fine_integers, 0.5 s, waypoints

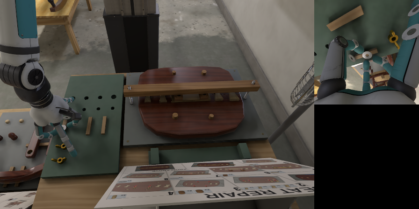R 598 -223 863, 0 0 -100, 23 -97 0, 32, tips 0 -24 133, 113 -36 129, 14 19 132, -14 19 132, -111 -36 131. Base. Camera 958 70 1435, -61 4 -79, 6 100 1
59776,-22297,86302,-31201,-3565,43,3183,0,-2371,13284,11258,-3648,12901,1428,1947,13233,-1441,1905,13236,-11057,-3568,13136,0,0,0

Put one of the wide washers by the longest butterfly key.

59790,-22244,86306,-31203,-3578,34,1814,0,-1548,13289,11202,-3657,12971,992,1386,13248,-1004,1345,13252,-11309,-3677,12876,-2,1,2
